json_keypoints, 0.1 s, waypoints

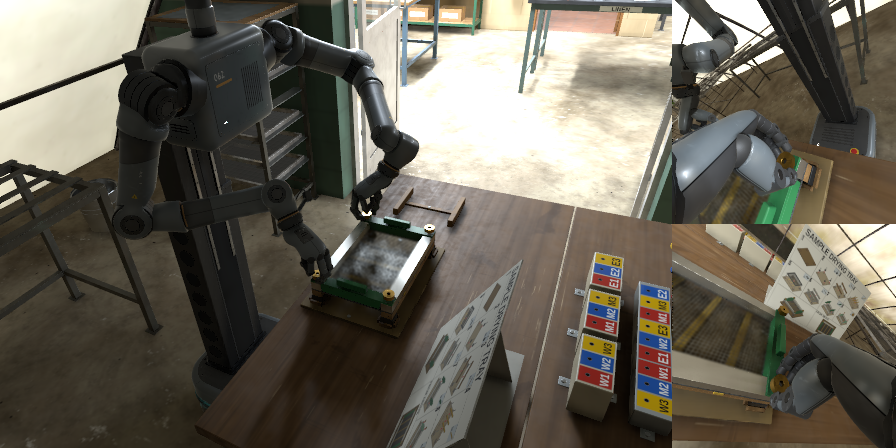R 394 -147 100, -1 -1 -100, 94 -34 0, 24, tips 17 26 124, 25 68 125, 6 66 124, -14 43 56. L 396 151 100, -1 1 -100, 67 74 0, 23, tips 16 -27 123, 25 -67 125, 6 -67 125, -14 -42 56. Base. Camera 917 -932 893, -41 71 -57, 88 46 -6
{"right": {"points": [395.2, -145.4, 220.0, 373.8, -139.1, 100.1, 415.0, -154.0, 99.9], "thumb": [17.0, 26.2, 124.0], "index": [25.4, 67.5, 124.6], "middle": [5.6, 65.5, 124.4], "ring": [-13.6, 43.1, 56.3]}, "left": {"points": [396.9, 150.3, 220.3, 410.6, 167.3, 100.3, 381.7, 135.0, 100.2], "thumb": [16.2, -27.0, 123.5], "index": [25.3, -67.0, 125.1], "middle": [5.6, -66.8, 125.0], "ring": [-13.5, -42.5, 56.3]}, "base": [0.0, 0.0, 0.000]}

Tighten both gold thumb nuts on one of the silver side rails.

{"right": {"points": [394.7, -145.2, 221.1, 370.7, -148.9, 101.2, 418.1, -143.1, 101.0], "thumb": [16.5, 24.3, 123.0], "index": [25.4, 71.0, 124.1], "middle": [5.6, 69.1, 124.4], "ring": [-13.5, 43.2, 56.2]}, "left": {"points": [395.7, 149.7, 220.7, 401.6, 173.4, 100.8, 388.2, 128.0, 100.5], "thumb": [16.2, -24.0, 123.0], "index": [25.3, -69.0, 125.1], "middle": [5.6, -68.2, 124.5], "ring": [-13.3, -41.3, 57.1]}, "base": [0.1, 0.0, 0.000]}
